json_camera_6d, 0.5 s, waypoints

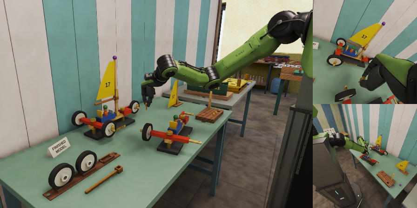R -42 -5 919, -8 90 42, -50 -40 77, 1, tips 16 35 124, 17 58 125, 6 45 63, -10 43 55. Base. Camera 493, 3 -95 -31
{"arm": {"position": [-0.042, -0.005, 0.919], "rotation": [-0.859, 0.146, -0.490, -0.504, -0.400, 0.765], "gripper": 0.001, "thumb": [0.016, 0.035, 0.124], "index": [0.017, 0.058, 0.125], "middle": [0.006, 0.045, 0.063], "ring": [-0.010, 0.043, 0.055]}, "base": [0.000, 0.000, 0.000]}

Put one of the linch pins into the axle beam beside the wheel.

{"arm": {"position": [-0.042, -0.006, 0.920], "rotation": [-0.859, 0.145, -0.491, -0.505, -0.400, 0.765], "gripper": 0.000, "thumb": [0.017, 0.043, 0.122], "index": [0.018, 0.049, 0.122], "middle": [0.006, 0.044, 0.063], "ring": [-0.010, 0.043, 0.056]}, "base": [-0.013, -0.001, 0.133]}
